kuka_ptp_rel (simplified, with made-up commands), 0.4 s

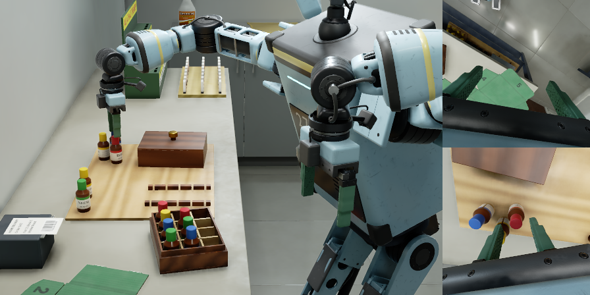R joints 124 72 -116 82 96 -79 6, 473 -550 111, 0 0 -100, -4 100 0, 45. L joints 30 126 -3 127 124 -76 29, 313 399 283, 0 0 -100, 0 100 0, 110. Torso joints 464. Base. Camera 818 1233 761, -33 -87 -37, -93 36 0

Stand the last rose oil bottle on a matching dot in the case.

R: PTP_REL {A1 0.17, A2 -0.81, A3 -3.87, A4 -0.41, A5 0.98, A6 3.81, A7 -0.14}
L: PTP_REL {A1 0.51, A2 0.04, A3 -0.07, A4 -0.03, A5 0.17, A6 -0.21, A7 -0.11}
SET_torso({t1 -1.2})
